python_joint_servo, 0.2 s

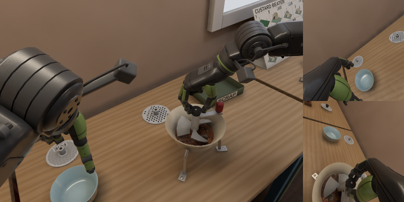R joints 122 51 -110 109 -78 52 -166, 480 -144 196, 1 1 -100, 73 69 1, 22, tips 15 27 124, 24 65 126, 6 64 125, -10 43 56, -22 42 51. L joints 107 46 -72 111 78 -98 62, 470 173 281, 0 0 -100, -100 0 0, 96, tips 15 12 123, 23 -106 124, 6 -106 125, -10 -40 66, -21 -39 60. Torso joints 283. Base. Camera 161 183 590, 67 -39 -62, -55 -83 -7
right.servo_j([2.130, 0.898, -1.919, 1.909, -1.368, 0.909, -2.901])
right.gripper.move(0.022)
right.move_thumb(0.015, 0.027, 0.124)
right.move_index(0.024, 0.065, 0.126)
right.move_middle(0.006, 0.064, 0.125)
right.move_ring(-0.010, 0.043, 0.056)
right.move_little(-0.022, 0.042, 0.051)
left.servo_j([1.871, 0.807, -1.261, 1.933, 1.368, -1.705, 1.076])
left.gripper.move(0.096)
left.move_thumb(0.015, 0.012, 0.123)
left.move_index(0.023, -0.106, 0.124)
left.move_middle(0.006, -0.106, 0.125)
left.move_ring(-0.010, -0.040, 0.066)
left.move_little(-0.021, -0.039, 0.060)
torso.move(0.283)
base.move(0.000, 0.000, 0.000)

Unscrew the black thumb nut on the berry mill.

right.servo_j([2.167, 0.891, -1.951, 1.954, -1.470, 0.919, -2.692])
right.gripper.move(0.028)
right.move_thumb(0.015, 0.023, 0.124)
right.move_index(0.025, 0.068, 0.126)
right.move_middle(0.006, 0.068, 0.125)
right.move_ring(-0.010, 0.043, 0.055)
right.move_little(-0.021, 0.041, 0.051)
left.move_ring(-0.010, -0.041, 0.066)
